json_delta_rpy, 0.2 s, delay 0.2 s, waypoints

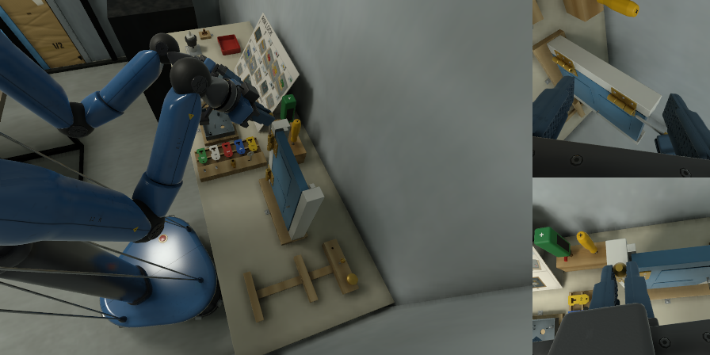R 545 -123 375, 69 -17 -71, -24 -97 0, 13. L 543 36 313, 52 -67 -53, 46 -30 84, 94. Base. Camera 266 -491 862, 31 39 -86, 82 -58 3

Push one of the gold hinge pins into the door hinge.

{"right": {"position": {"x": 1.7, "y": -1.4, "z": -3.4}, "grip": 0.00}, "left": {"position": {"x": -0.7, "y": 0.8, "z": 0.0}, "rotation": {"roll": 0.1, "pitch": 0.1, "yaw": 0.0}}, "base": {"forward": -0.3, "left": 0.2, "turn_left": 0.0}}
